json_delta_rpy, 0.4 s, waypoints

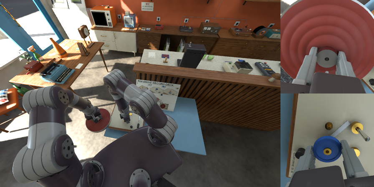R 327 -85 109, -1 0 -100, 98 -21 0, 50. L 419 125 192, 0 0 -100, 0 -100 0, 38. Base. Camera 7 -36 924, 51 -29 -81, -49 -87 0

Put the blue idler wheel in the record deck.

{"right": {"position": {"x": -1.2, "y": -1.1, "z": -8.1}, "grip": 0.43}, "left": {"position": {"x": -0.1, "y": -0.2, "z": 1.9}, "rotation": {"roll": 0.0, "pitch": -0.1, "yaw": 0.0}, "grip": 0.29}}
